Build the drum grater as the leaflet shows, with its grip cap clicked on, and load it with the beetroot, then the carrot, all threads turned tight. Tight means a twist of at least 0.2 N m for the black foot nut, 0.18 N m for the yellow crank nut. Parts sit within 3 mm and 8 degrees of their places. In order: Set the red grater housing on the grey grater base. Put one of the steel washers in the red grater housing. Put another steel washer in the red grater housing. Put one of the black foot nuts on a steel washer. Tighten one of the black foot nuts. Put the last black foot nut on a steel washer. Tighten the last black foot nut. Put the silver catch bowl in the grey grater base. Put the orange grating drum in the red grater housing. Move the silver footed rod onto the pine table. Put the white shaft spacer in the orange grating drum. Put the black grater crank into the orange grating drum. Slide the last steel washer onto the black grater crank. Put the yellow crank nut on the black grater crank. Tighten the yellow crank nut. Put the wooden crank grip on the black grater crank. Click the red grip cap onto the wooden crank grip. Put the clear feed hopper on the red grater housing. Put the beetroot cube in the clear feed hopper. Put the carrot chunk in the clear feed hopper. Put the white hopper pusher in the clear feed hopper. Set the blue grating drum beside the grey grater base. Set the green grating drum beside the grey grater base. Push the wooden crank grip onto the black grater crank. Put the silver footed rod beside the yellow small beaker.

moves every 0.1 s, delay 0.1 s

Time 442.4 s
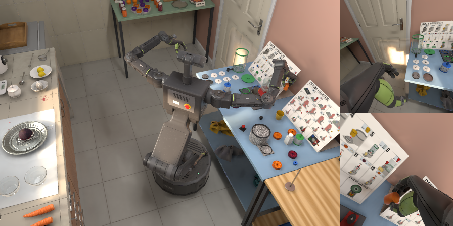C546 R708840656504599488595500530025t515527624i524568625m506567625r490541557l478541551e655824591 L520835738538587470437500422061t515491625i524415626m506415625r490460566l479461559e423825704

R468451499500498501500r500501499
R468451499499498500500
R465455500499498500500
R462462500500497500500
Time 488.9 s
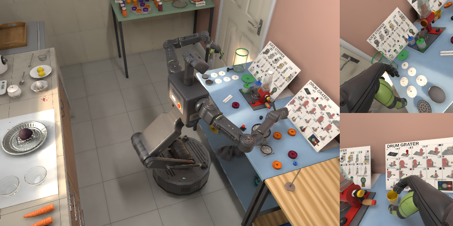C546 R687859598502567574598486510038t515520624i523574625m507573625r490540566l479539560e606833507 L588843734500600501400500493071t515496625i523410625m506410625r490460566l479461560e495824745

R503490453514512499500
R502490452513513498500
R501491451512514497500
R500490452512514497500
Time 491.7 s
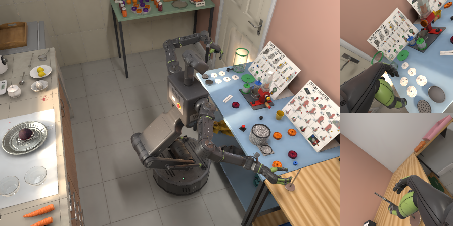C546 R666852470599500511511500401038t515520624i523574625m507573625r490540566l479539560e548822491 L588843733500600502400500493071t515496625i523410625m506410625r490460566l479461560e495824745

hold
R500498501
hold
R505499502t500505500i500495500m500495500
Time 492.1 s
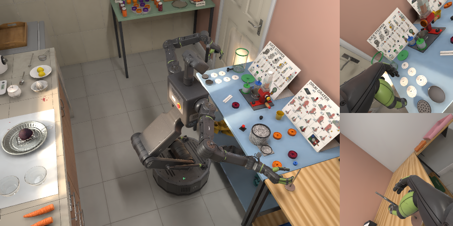C546 R666851470599500511511500401038t515520624i523574625m507573625r490540566l479539560e549822491 L587843733500600502400500493071t515496625i523410625m506410625r490460566l479461560e495824745

R512499502
R517498501t500505500i500495500m500495500e513506498
R518498501500499500500t500504500i500495500m500495500e514504499 Le500499500
R516498501t500504500i500496500e514503499
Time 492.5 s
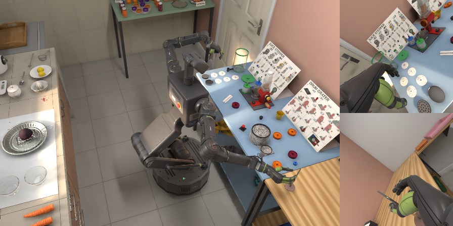C546 R672851470599500512512500401026t515526624i523567625m507567625r490540566l479539560e554823490 L587842733500600502400500493071t515496625i523410625m506410625r490460566l479461560e495823745

R512499502t500504499i500498499m500498499l500500499 Le502502500
R509497502t500502500i500499500m500499500l501500500
R508500502t500503499i500498500m500498500
R506498502t500507498i500496499m500496499r500500498l500500498
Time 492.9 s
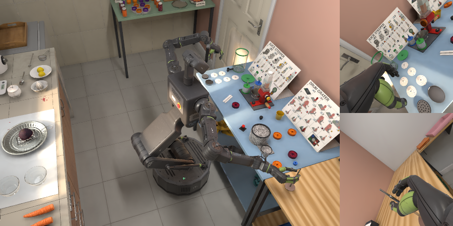C546 R677851471599500512512500401020t515530624i523565625m507564625r490540566l479539560e558825490 L587843733500600502400500493071t515496625i523410625m506410625r490460566l479461560e495824745

Rt500499500i500501500m500501500r499500500l500499500
Rt500498501i500501501m500501501r500500501
Rm500502501r500500501l500500501
hold
hold
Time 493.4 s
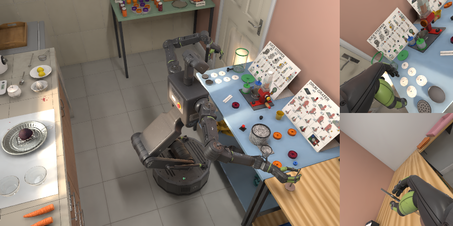C546 R678851471599500512512500401019t515530624i523564626m507564625r490540566l479539559e558825490 L587843733500600502400500493071t515496625i523410625m506410625r490460566l479461560e495824745

hold
hold
R501499501
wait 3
R499499501t500505500i500494500m500495500
hold
Rt500505500i500493499m500495500
Rt500504500i500493499m500495500
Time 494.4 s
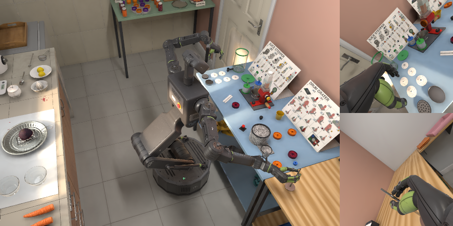C546 R677851471599500512512500401011t515534624i523559626m507560625r490540566l479539559e558825490 L587843733500600502400500493071t515496625i523410625m506410625r490460566l479461560e495824745

Rt500504500i500494500m500495500
Rt500504500i500501500m500495500
Rt499500500
Rt500505498i499496498m499498498
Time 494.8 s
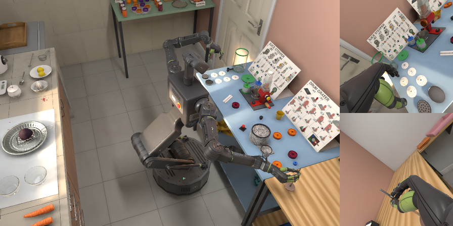C546 R677851471599500512512500401005t515536625i524556626m507556626r490540566l479539559e558825490 L587843733500600502400500493071t515496625i523410625m506410625r490460566l479461560e495824745

Rt500509497i499493498m499496497r500500497l500500497
Rl501500497
R500498501i499495499r500500497
R501490504t501508498r500500497l501501498
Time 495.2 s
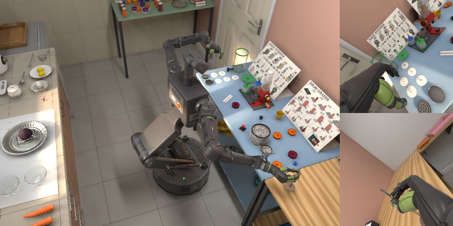C546 R677851471599500512512500401004t515536624i524555625m506556625r490540563l479539557e558825490 L587843733500600502400500493071t515496625i523411625m506410625r490460566l479461560e495824745

R501482510l500500498
R503483525500499500500m500497499r500500497l500500498
R505490540500497500500l500500498
R507496547500496500500
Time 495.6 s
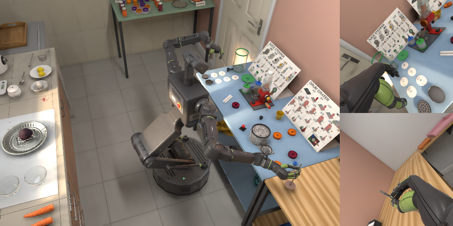C546 R678846478599500513513501401004t514536625i523554626m506556625r490540560l479539555e558822490 L587843733500600502400500493071t515496625i523410625m506410625r490460566l479461560e495824745

R507498549500497499500r500501498l500501498
R507499548499497499500e514504500
R507499548499496500500e517506501
R506498548500496500500r499501499l500501500e519506502
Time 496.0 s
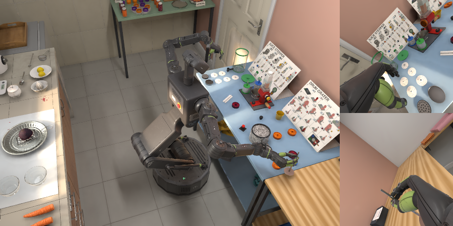C546 R681845498598500518518500402004t514536625i523554626m506555625r490541558l479541552e565822491 L587843734500600502400500493071t515496625i523410625m506410625r490460566l479461560e495824745

R506498548500496500500
R506499548500497500500
R507498548500497500500
R507499548500496500500
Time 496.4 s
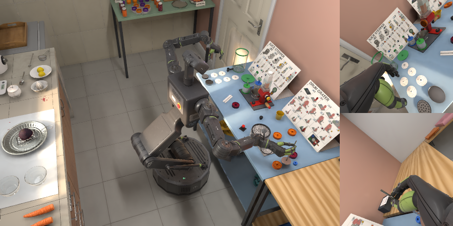C546 R683845519597500523523501403004t514536625i523555626m506555625r490541558l478541552e575825492 L587843734500600502400500493071t515496625i523410625m506410625r490460566l479461560e495824745

R506499548500496499500
R505499548500496499500t503508497r500501500
R505499548500496500500
R504498548500497500500
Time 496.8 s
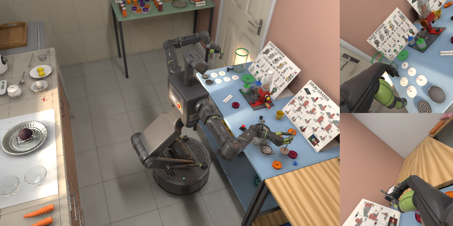C546 R685845540596500529529500404004t515536624i523555626m506556625r490542558l478541552e589828497 L588843734500600502400500493071t515496625i523410625m506410625r490460566l479461560e495824745

R504498548499497500500
R503499548500496500500
R502499547500496500500e534508522
R500499547500497500500e535505526
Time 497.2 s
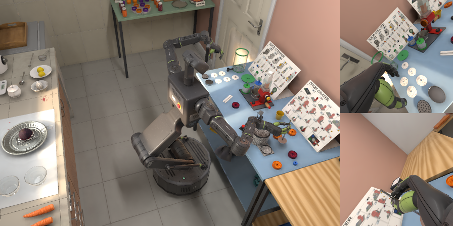C546 R686845561594500533533501406004t515536624i523555626m506556625r490542558l478541552e604832505 L588843734500600502400500493071t515496625i523410625m506410625r490460566l479461560e495824745

R500499546500497499500
R498501544500496499500
R495502541500496500500
R492502539500497500500
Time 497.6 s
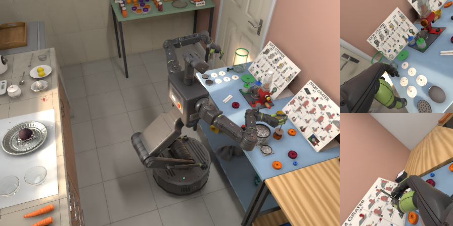C546 R686846581593500538538500407004t515536624i523555626m506556625r490542558l478541552e616835517 L588843734499600501400500493071t515496625i523410625m506410625r490460566l479461560e495824745

R490503538500497500500
R490504537500497500500
R491506534500497500500
R493511523
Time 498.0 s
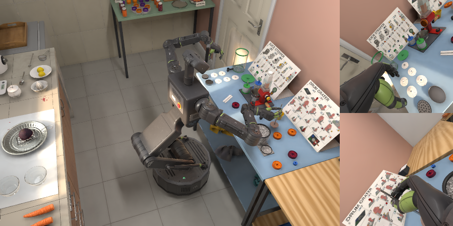C546 R682848597591500542542500409004t515536624i523555626m506555625r490542558l478541552e625839529 L588843734499600501400500493071t515496625i523410625m506410625r490460566l479461560e495824745

R496516511
R498516503500499500500
R499513500t503508498i499494498m500498499
R499507499
